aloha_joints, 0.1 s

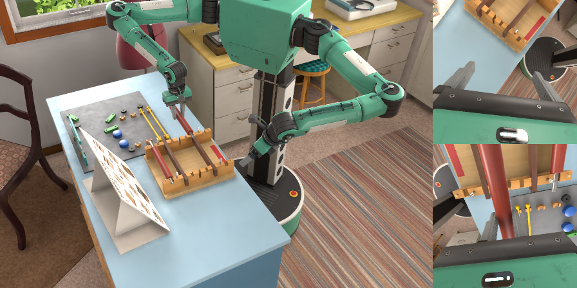R joints 95 43 -113 123 82 -72 22, 456 -164 177, -1 0 -100, 85 -52 0, 27. L joints 76 61 -82 104 108 -67 -55, 562 245 237, -2 -53 -85, -100 4 1, 110. Torso joints 777. Base. Camera 1602 760 1267, -64 -41 -65, -54 84 0
[1.325, 1.060, -1.438, 1.809, 1.885, -1.176, -0.966, 1.00, 1.651, 0.743, -1.964, 2.142, 1.435, -1.258, 0.385, 0.24, 0.777, 0.000, 0.000, 0.000]

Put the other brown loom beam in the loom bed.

[1.320, 1.060, -1.440, 1.807, 1.883, -1.172, -0.970, 1.00, 1.616, 0.605, -1.933, 2.118, 1.420, -1.262, 0.515, 0.00, 0.780, 0.000, 0.000, 0.000]
